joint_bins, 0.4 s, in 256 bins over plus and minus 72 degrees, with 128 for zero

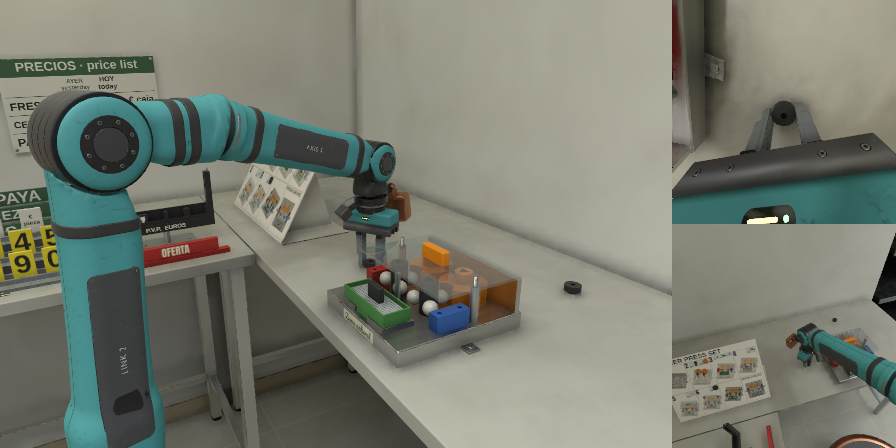R joints -41 -2 108 0 73 -13, 493 373 16, 0 0 -100, -81 59 0, 31. Camera 341 -631 446, 7 94 -32, 100 -9 -3

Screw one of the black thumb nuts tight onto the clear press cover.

130 126 120 128 138 109 1
